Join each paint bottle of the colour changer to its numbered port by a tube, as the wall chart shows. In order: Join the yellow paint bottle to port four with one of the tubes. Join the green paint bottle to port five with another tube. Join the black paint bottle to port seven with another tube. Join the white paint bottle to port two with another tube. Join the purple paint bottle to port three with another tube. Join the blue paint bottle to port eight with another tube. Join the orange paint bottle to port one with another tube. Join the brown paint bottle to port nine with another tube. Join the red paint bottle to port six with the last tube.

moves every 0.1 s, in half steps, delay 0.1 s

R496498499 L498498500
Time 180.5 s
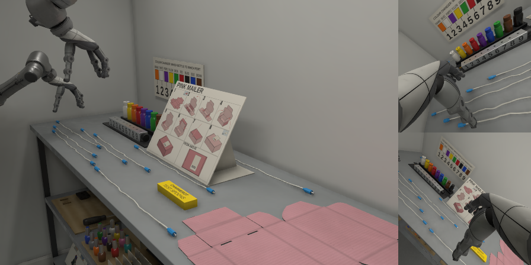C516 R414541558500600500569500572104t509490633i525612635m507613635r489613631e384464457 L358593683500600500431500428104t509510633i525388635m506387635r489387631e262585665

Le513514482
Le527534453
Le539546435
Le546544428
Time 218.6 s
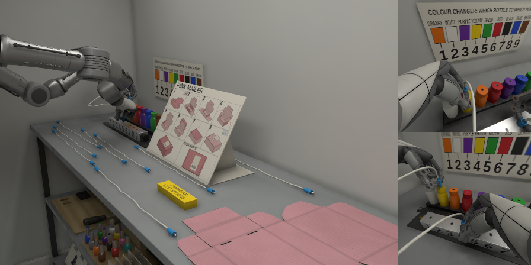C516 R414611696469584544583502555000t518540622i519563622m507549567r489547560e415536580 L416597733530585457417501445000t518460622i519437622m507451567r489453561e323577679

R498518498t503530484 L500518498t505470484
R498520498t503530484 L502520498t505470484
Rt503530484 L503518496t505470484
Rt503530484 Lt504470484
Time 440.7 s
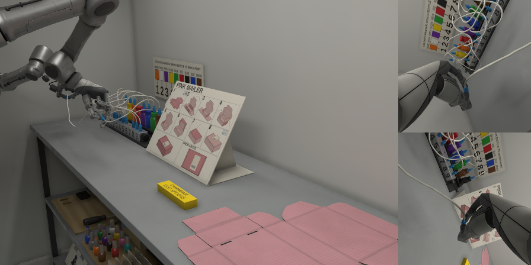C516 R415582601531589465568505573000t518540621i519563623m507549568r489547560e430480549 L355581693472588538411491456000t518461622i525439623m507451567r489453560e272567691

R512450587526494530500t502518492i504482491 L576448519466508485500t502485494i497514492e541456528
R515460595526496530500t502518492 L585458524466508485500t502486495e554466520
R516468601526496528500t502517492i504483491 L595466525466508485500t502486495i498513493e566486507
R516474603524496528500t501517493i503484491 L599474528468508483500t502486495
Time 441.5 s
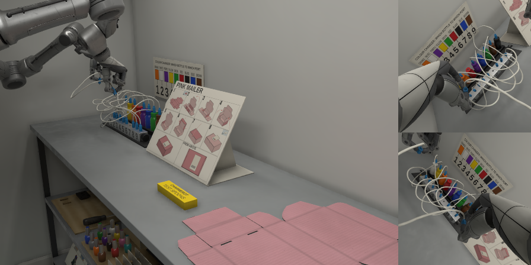C516 R419569644495600497560506580000t518540621i519563623m507549568r489547560e434490548 L395567703492599493405491471000t518461622i519438623m507451567r489453560e300558694

R516504599523496523500t502515494 L601502528476506486500t502489496
R515514597523496521500t502515494i503486493 L597506530476504486500t502488496i502511494
R516524591523496521500t501514494 L589516527475504488500t502488496i502512494
R515536583521498521500t501513495 L582526524477504489500
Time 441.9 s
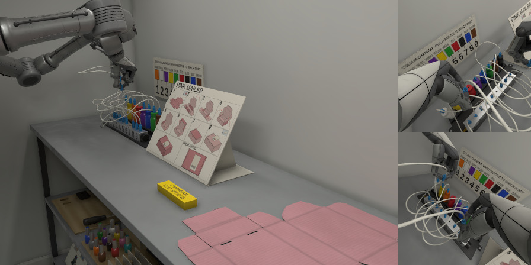C516 R422570666478597510557504582000t518540622i520563623m507549568r489547560e433505556 L416567708500596473403493477000t518461622i519438623m507451567r489453560e318553691

R513554566520498519500t501513495i501487493 L566538519481504489500i502511495
R509568550518498517500t501513495 L550546515483502490500
R504578527514500514500 L529554508487502492500t502489496i502510495
R503582510513500510500 L512558502491502495500t502490496
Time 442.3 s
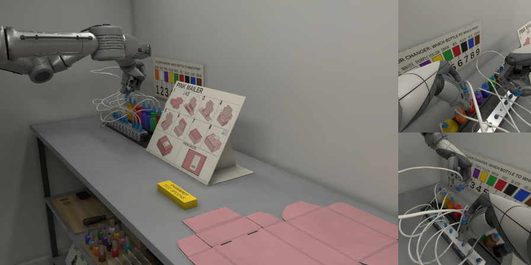C516 R424580680466592519555503584000t518540622i519563623m507549568r489547560e430520562 L429574712505591459402496481000t518461622i519438623m507451567r489453560e327550687

R502582500511500508500t501513495 L500560500495500495500i502509495
R499582496507500507500t501513495 L496558497495500495500
R499582494507500505500t501511496i502489495 L496556499494500497500t501491497
R499578496507500505500t501509497i502490496m500500499 L496552497494502497500i501509496
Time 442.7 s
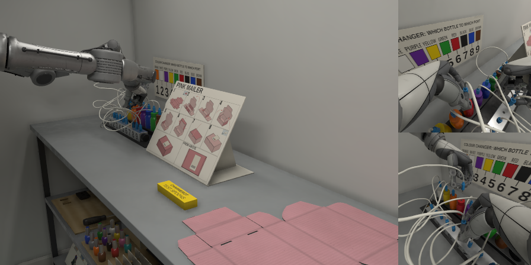C516 R424597681460588525554501584000t518540622i519563623m507549568r489547560e427537562 L431586712508588453402499483001t518461622i519438622m507451567r489453560e329553684

R501550494t501508497i502492496 L499534496t502489496i502511494
R499518496502500502500t501510497i502490496 L499512496498500500500t502487495i502512493
R497500495t501511497i502489495 Lt501487495i502510495
Rt501507498i501493497 Lt501492497i501506498
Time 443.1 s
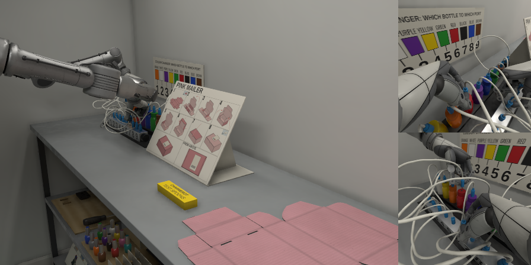C516 R425608681457586527554500584000t518540622i519563624m507549567r489547560e424547561 L431594712508586450401500484000t518461622i519438622m507451567r489453560e331555683

Rt500505498i500494497 Lt501493498i501505499
Ri500495498m500500501
Rt500504499m500499502r500499502 Lt501493498
R497496495t500505499 L497496495t501493498
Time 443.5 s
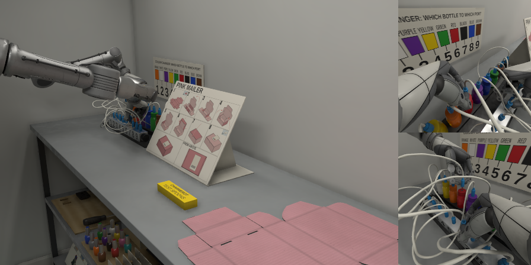C516 R424608681457586527554500584001t518539622i519563624m507549568r489547560e424547561 L431594712508586450401500483001t518461623i519437624m507451567r489453560e331555683

Rm500500502 Lt501494498i501505498m500501501
Lr500501501
Rm500500501r500500501 Lt500495498i500504498m500501502r500501502
Rt501504498i501496498m500500501 Lm500500502
